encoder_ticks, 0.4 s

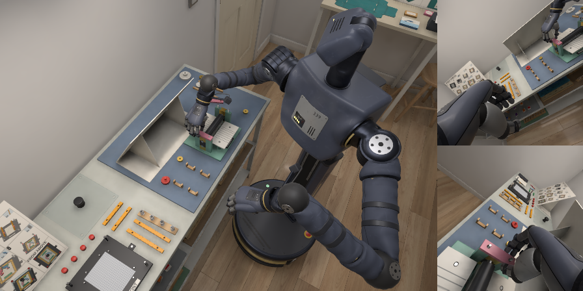R joints -25 35 26 133 57 -78 -16, 351 -334 138, 0 1 -100, 90 44 1, 20, tips 14 28 125, 21 62 126, 3 62 126, -13 55 122, -28 57 109. L joints 67 47 -48 119 85 -82 5, 461 120 342, 0 0 -100, -50 87 0, 34, tips 15 -23 125, 21 -72 125, 4 -71 126, -12 -72 122, -27 -74 109. Torso joints 827. Base. Camera 762 366 1194, -34 -46 -82, -83 56 4
1763,2450,2349,3564,2701,1161,1863,20,14,28,125,21,62,126,3,62,126,-13,55,122,-28,57,109,2810,2587,1503,3405,3009,1116,2103,34,15,-23,125,21,-72,125,4,-71,126,-12,-72,122,-27,-74,109,827,0,0,2048

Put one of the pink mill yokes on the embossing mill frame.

1763,2451,2349,3565,2701,1160,1863,33,14,21,125,21,72,126,3,72,126,-13,70,122,-28,70,109,2810,2587,1503,3405,3010,1116,2103,34,15,-23,125,21,-72,125,4,-72,126,-12,-72,122,-27,-74,109,827,0,0,2048
